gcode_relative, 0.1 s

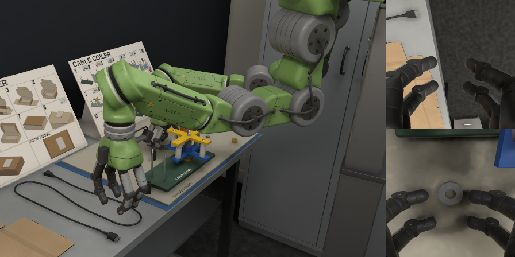R 542 -49 11, 0 0 -100, 13 99 0, 44, tips 18 -33 136, 18 27 130, -18 27 130, -18 -26 130. L 336 565 202, 1 0 -100, -96 28 -1, 35, tips 18 25 147, 18 -25 147, -18 -25 147, -18 25 147. Base. Camera -95 1259 737, 34 -85 -41, -91 -40 7

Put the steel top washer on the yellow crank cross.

T1 G91 G1 X-0.4 Y0.0 Z-1.9 A0.0 B0.0 C0.0 S42.2
T1 M100 (index) 0.0 -1.0 -0.2
T1 M100 (middle) 0.0 -1.0 -0.2
T1 M100 (ring) 0.0 0.9 -1.0
T2 G91 G1 X0.0 Y0.0 Z0.0 A0.0 B0.0 C0.0 S35.2
